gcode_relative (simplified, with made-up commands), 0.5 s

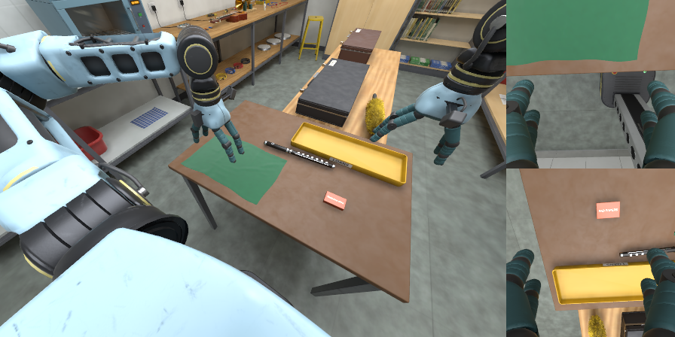R 559 -103 279, 0 1 -100, 0 100 1, 112, tips 19 -66 131, 19 66 131, -19 66 131, -19 -66 131. L 343 309 230, 0 1 -100, 0 -100 -1, 112, tips 19 66 131, 19 -66 131, -19 -66 131, -19 66 131. Base. Camera 112 33 556, 51 35 -78, 56 -83 -1

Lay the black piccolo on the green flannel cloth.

T1 G91 G1 X1.6 Y4.6 Z0.4 A-0.2 B0.1 C0.0 S111.7
T2 G91 G1 X1.5 Y4.4 Z-1.8 A-0.1 B0.1 C0.0 S111.7
M100 (base) 43.4 115.2 11.7
